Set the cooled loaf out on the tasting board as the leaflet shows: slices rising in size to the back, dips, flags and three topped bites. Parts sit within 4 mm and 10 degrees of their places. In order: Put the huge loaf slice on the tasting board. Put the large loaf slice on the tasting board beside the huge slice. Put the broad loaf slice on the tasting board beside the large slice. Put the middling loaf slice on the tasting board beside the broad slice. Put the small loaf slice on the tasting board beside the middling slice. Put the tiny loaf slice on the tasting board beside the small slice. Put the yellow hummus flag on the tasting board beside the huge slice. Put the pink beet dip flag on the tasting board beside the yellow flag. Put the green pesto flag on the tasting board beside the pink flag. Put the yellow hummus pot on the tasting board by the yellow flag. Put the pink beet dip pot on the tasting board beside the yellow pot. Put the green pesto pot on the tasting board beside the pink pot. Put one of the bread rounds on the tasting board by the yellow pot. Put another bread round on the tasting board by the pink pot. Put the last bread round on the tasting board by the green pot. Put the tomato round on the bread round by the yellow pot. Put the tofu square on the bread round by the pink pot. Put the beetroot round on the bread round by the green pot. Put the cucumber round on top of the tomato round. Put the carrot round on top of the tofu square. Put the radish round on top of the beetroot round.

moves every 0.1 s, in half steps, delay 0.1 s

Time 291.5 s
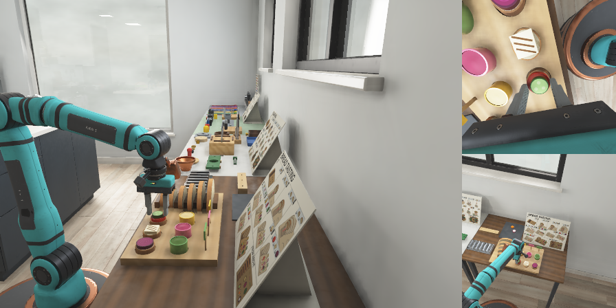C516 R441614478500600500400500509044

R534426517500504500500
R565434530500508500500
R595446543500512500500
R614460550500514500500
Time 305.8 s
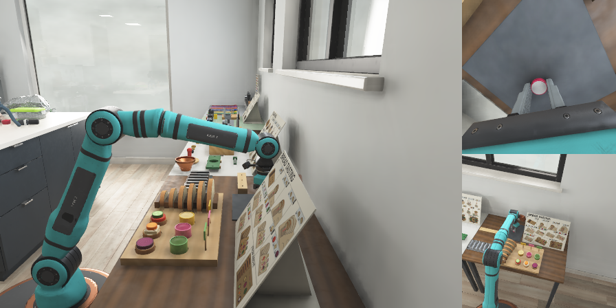C516 R531623515500600500543500590031

R498392501
R496382502
R490388502
R480404505500502500500
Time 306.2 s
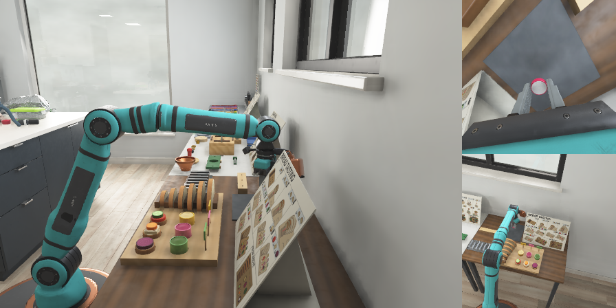C516 R531606515500600500543500590031

R476432505
R480460505
hold
hold
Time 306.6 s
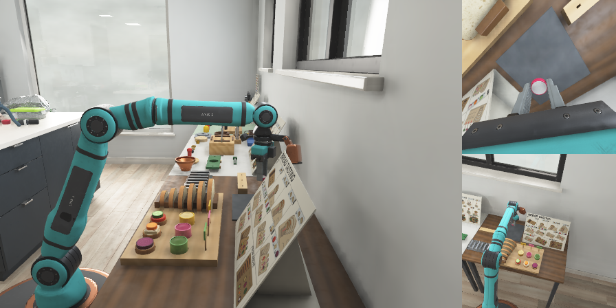C516 R528597516500600500544500590031

hold
R480482505500502500500
R458468509
R419464517499508498500
R387470520499512498500
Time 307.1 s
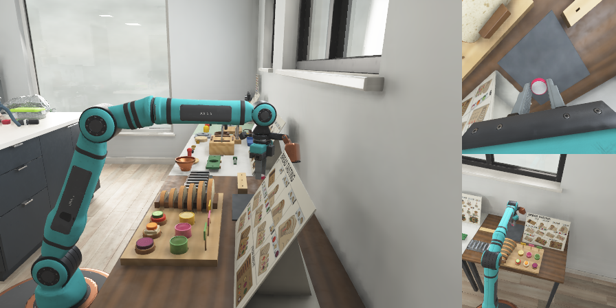C516 R525595516500600500545500590031

R365482517500516500500
R355488504500518500500
R355494478501520502500
R362496452500520500500
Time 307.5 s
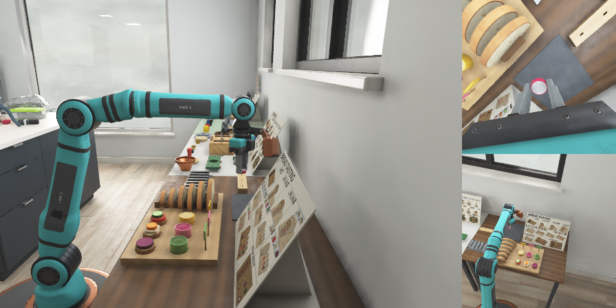C516 R505592518500600500552500585031

R371498423500522500500
R381498406498522501500
R391498393498520501500
R399498386498520501500
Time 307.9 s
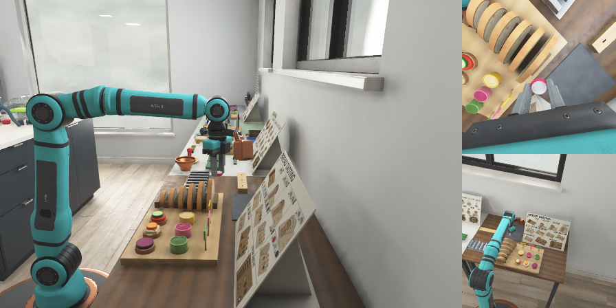C516 R484592506500600500562499578031

R406498378498520501500
R410496374498520501500
R413498371499520501500
R416498370497520500500
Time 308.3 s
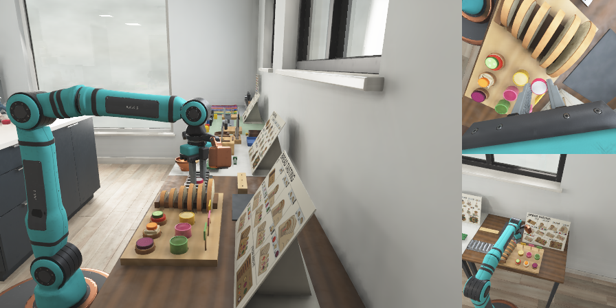C516 R470592487500600501570499571031

R418504369497520500500
R420508369497520500500
R421516369499522502500
R420526371499522502500
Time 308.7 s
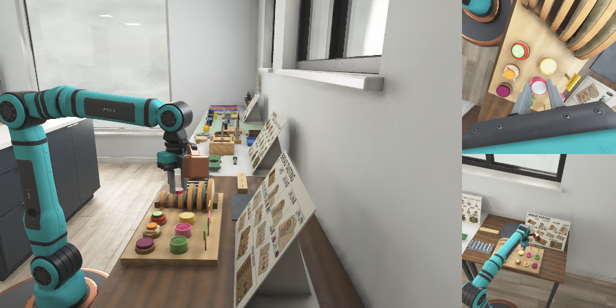C516 R457593467500600501578499563031

R423542377499522502500
R429560384497520500500
R440580403497516501500
R455594426497512501500
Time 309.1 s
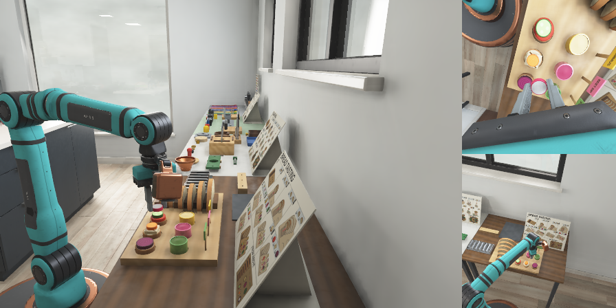C516 R445601447500600501585500553031

R471588455
R484572477
R492544491
R497522498
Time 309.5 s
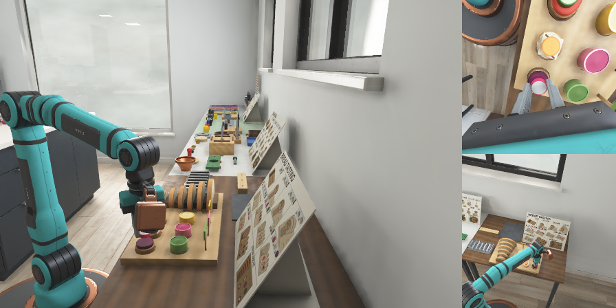C516 R441614440500600500587500549031

hold
hold
hold
hold
